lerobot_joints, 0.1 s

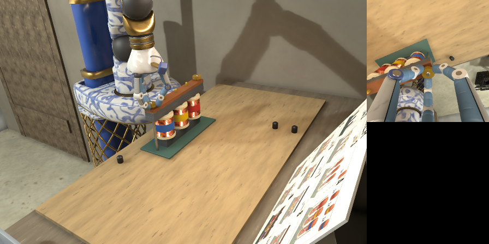R joints 40 15 14 105 -4 61 106, 426 -199 171, -1 0 -100, -66 -75 0, 21, tips 0 -18 147, 17 9 146, -16 10 146. Torso joints 532. Base. Camera 1045 -655 498, -66 60 -46, 70 71 -9
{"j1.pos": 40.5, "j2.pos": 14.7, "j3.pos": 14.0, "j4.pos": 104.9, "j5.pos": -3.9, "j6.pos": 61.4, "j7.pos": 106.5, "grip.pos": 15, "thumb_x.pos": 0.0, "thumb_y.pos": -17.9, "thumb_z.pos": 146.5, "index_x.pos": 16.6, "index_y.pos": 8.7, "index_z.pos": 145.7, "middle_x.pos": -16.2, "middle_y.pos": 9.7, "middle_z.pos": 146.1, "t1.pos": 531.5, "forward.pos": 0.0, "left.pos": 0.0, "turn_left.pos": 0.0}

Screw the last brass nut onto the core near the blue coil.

{"j1.pos": 40.5, "j2.pos": 14.6, "j3.pos": 13.9, "j4.pos": 104.7, "j5.pos": -4.0, "j6.pos": 61.6, "j7.pos": 106.7, "grip.pos": 4, "thumb_x.pos": 0.0, "thumb_y.pos": -1.9, "thumb_z.pos": 138.5, "index_x.pos": -2.4, "index_y.pos": 0.7, "index_z.pos": 134.7, "middle_x.pos": 0.8, "middle_y.pos": -3.4, "middle_z.pos": 135.1, "t1.pos": 531.6, "forward.pos": 0.0, "left.pos": 0.1, "turn_left.pos": 0.0}
